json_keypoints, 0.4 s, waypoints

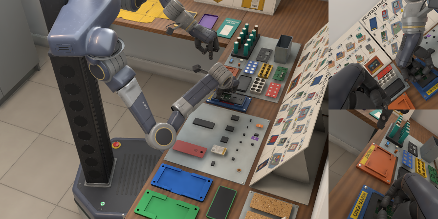R 458 0 780, -11 5 -99, 39 92 1, 0, tips 17 35 106, 19 56 108, 6 44 67, -10 41 60, -21 40 54. L 411 115 883, 28 -13 -95, -86 41 -31, 0, tips 21 -44 81, 18 -48 125, 6 -44 74, -10 -40 66, -22 -38 59. Base. Camera 439 -1351 1992, -11 72 -69, 99 10 -6
{"right": {"points": [470.5, -6.3, 899.5, 453.7, -9.1, 780.3, 461.7, 9.7, 780.5], "thumb": [17.4, 34.6, 106.0], "index": [18.5, 56.5, 107.7], "middle": [6.4, 43.6, 66.8], "ring": [-9.7, 41.0, 59.8], "little": [-21.4, 40.0, 54.0]}, "left": {"points": [378.2, 131.3, 997.0, 402.8, 119.6, 879.7, 419.9, 111.3, 885.8], "thumb": [21.1, -44.4, 80.6], "index": [17.6, -47.9, 124.6], "middle": [6.2, -43.5, 74.4], "ring": [-9.9, -40.1, 66.0], "little": [-22.4, -38.4, 59.4]}, "base": [0.0, 0.0, 0.000]}

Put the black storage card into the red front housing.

{"right": {"points": [469.5, -5.1, 896.8, 453.6, -9.2, 777.5, 461.2, 9.3, 777.6], "thumb": [17.6, 37.5, 104.7], "index": [18.8, 53.8, 106.4], "middle": [6.3, 43.5, 67.3], "ring": [-9.8, 41.1, 59.7], "little": [-20.8, 40.2, 54.3]}, "left": {"points": [378.1, 131.2, 997.0, 402.7, 119.5, 879.7, 419.8, 111.2, 885.8], "thumb": [21.1, -44.5, 80.7], "index": [17.5, -47.1, 124.8], "middle": [6.0, -43.4, 74.4], "ring": [-9.9, -40.2, 66.6]}}
